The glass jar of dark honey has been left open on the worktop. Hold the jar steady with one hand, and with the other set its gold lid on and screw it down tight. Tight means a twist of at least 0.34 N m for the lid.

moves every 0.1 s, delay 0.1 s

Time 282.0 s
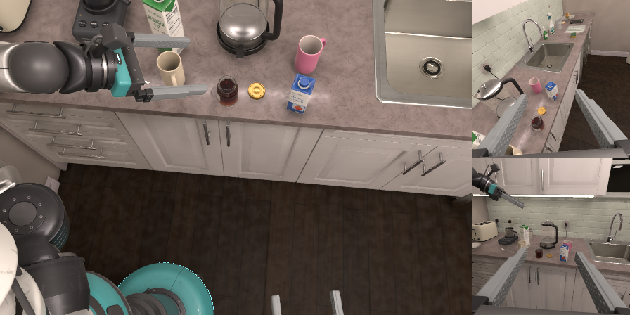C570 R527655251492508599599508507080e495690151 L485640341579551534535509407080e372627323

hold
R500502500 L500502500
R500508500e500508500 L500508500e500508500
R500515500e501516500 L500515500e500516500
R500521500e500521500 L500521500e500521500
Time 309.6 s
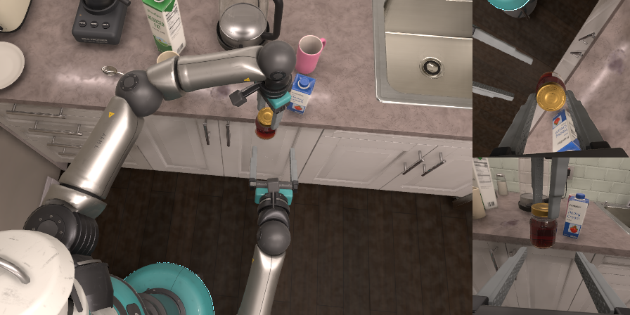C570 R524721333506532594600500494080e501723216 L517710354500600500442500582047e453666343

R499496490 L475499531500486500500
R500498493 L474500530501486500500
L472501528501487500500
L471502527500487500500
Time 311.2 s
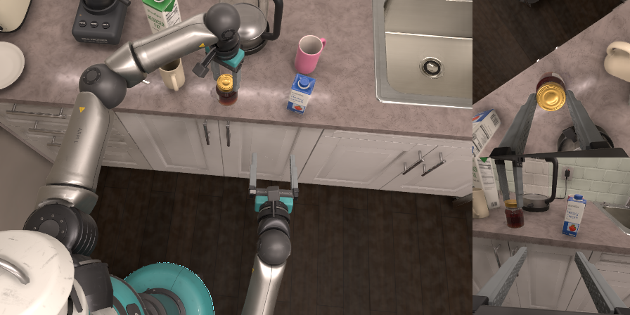C570 R524720330505532595600500494080e502724213 L495717378500600500416500554047e436669348

L500499500
hold
hold
hold
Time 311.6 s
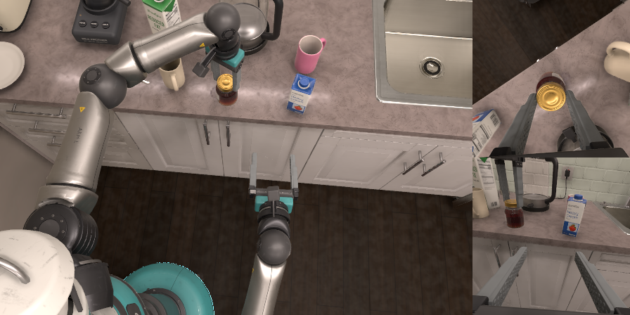C570 R524720330505532595600500494080e502724213 L495717378500600500416500554047e436669348

L500500500500500500533
hold
hold
hold
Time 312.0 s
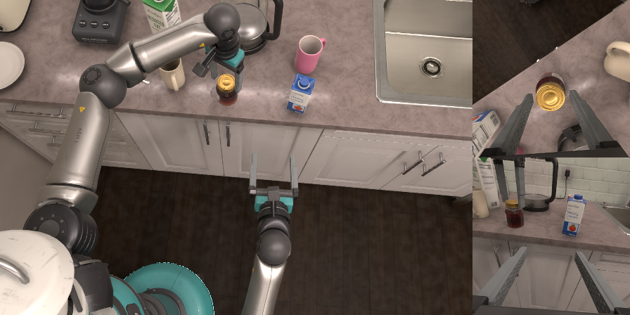C570 R524720330505532595600500494080e502724213 L495717378500600500416500554070e436669348

hold
hold
hold
L500498500
L500493499
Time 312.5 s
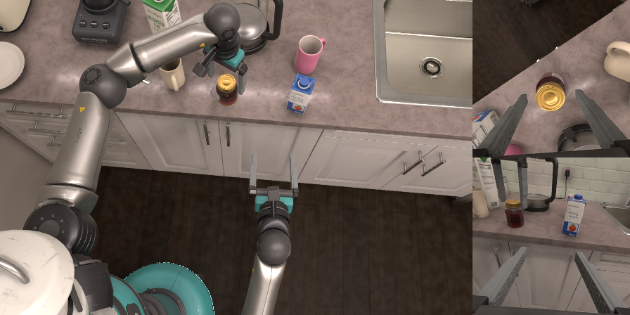C570 R524720330505532595600500494080e502724213 L495717378500600500416500554080e436669348

L499486499
L499480499
L498476497
L497475496
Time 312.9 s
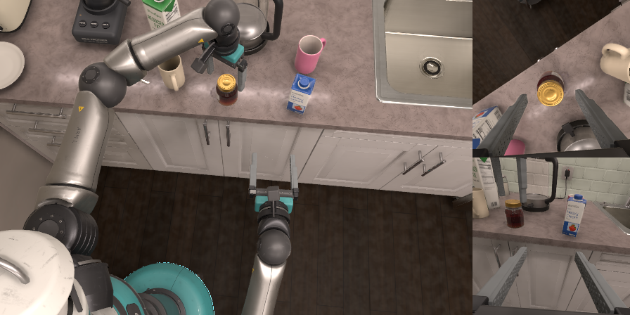C570 R524720330505532595600500494080e502724213 L494709377500600500416500554080e436666348

L496477495
L496482495
L497489496
L498494497
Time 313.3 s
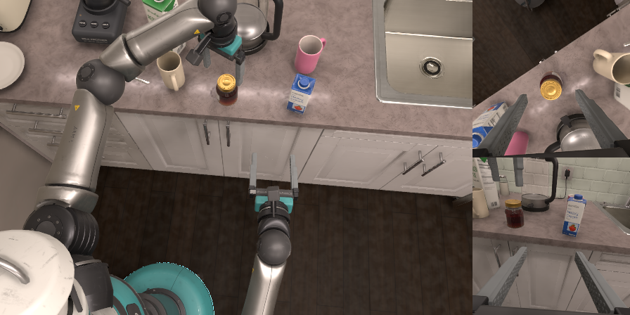C570 R524720330505532595600500494080e502724213 L493701375500600500416500554080e436664347

hold
hold
hold
hold
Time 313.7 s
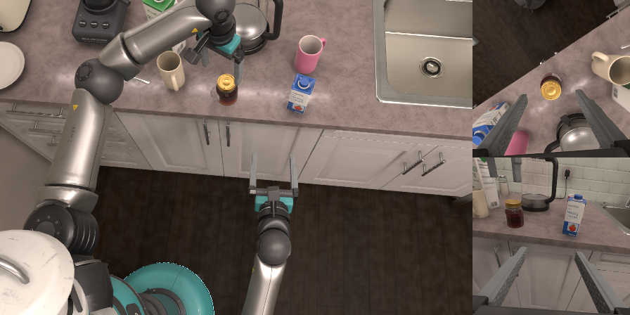C570 R524720330505532595600500494080e502724213 L492700375500600500416500554080e436664347

hold
hold
hold
hold
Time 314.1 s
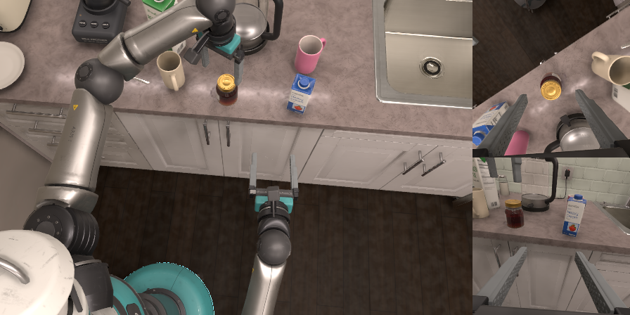C570 R524720330505532595600500494080e502724213 L492700375500600500416500554080e436664347

hold
hold
hold
hold
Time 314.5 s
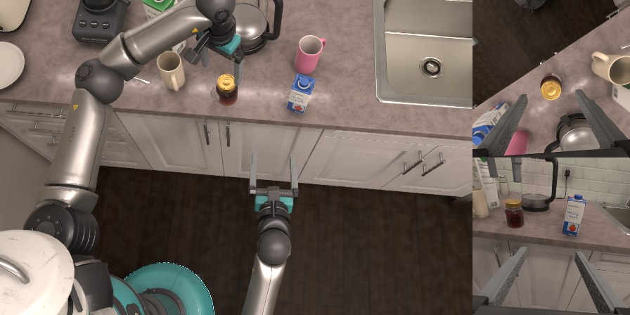C570 R524720330505532595600500494080e502724213 L492700375500600500416500554080e436664347

done
